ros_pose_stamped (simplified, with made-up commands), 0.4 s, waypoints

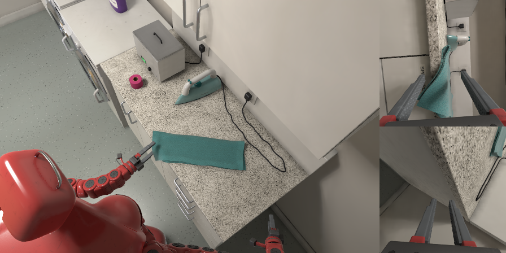R 292 -742 -5, 75 -7 -66, 66 7 74, 27. L 540 -136 4, 83 -54 -10, 9 -5 100, 80. Camera 14 -415 1290, 47 8 -88, 18 -98 0
right_pose: {position: {x: 0.2917, y: -0.7420, z: -0.0048}, orientation: {x: 0.633, y: 0.656, z: 0.258, w: 0.321}}
right_gripper: {position: 0.0270}
left_pose: {position: {x: 0.5402, y: -0.1358, z: 0.0042}, orientation: {x: 0.650, y: 0.356, z: 0.319, w: 0.591}}
left_gripper: {position: 0.0795}

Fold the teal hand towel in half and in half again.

right_pose: {position: {x: 0.2916, y: -0.7420, z: -0.0050}, orientation: {x: 0.633, y: 0.656, z: 0.258, w: 0.321}}
left_pose: {position: {x: 0.5417, y: -0.1362, z: 0.0049}, orientation: {x: 0.651, y: 0.356, z: 0.319, w: 0.590}}
left_gripper: {position: 0.0395}
